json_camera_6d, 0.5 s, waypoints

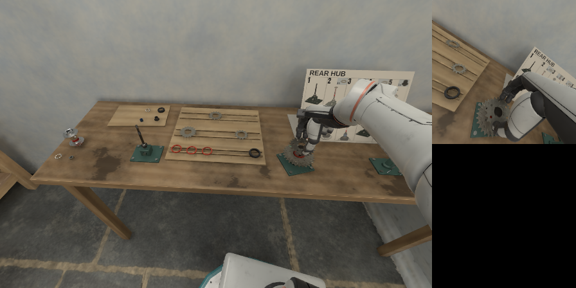R 315 -8 667, -1 68 73, 19 -72 67, 61, tips 22 25 177, 33 105 178, 9 109 178, -15 61 80, -32 59 72. Base. Camera 604, 0 -69 -72
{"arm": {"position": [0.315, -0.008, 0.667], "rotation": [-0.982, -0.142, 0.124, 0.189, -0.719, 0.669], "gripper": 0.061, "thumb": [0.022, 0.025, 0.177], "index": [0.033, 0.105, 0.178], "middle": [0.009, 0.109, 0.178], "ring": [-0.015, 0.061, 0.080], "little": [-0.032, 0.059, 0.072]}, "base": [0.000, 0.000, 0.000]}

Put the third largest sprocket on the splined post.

{"arm": {"position": [0.316, -0.004, 0.670], "rotation": [-0.982, -0.138, 0.129, 0.189, -0.716, 0.672], "gripper": 0.047, "thumb": [0.023, 0.045, 0.173], "index": [0.033, 0.097, 0.177], "middle": [0.009, 0.097, 0.175], "ring": [-0.014, 0.061, 0.080], "little": [-0.031, 0.059, 0.072]}, "base": [0.000, 0.000, 0.000]}
